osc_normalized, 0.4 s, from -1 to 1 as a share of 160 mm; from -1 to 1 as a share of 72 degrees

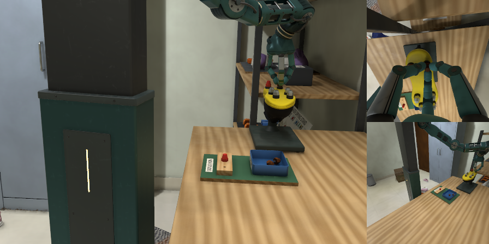R 486 -368 1014, 8 -7 -99, -40 -92 3, 8, tips 0 -14 152, 10 6 152, -10 6 152. Base. Camera -880 -432 1207, 93 28 -25, 29 -96 1

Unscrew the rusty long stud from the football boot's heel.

[0.000, 0.000, 0.003, -0.011, 0.008, 0.127, 1.00, 0.000, -0.016, 0.008, 0.024, 0.009, 0.012, -0.017, 0.012, 0.015, 0.000, 0.000, 0.000]
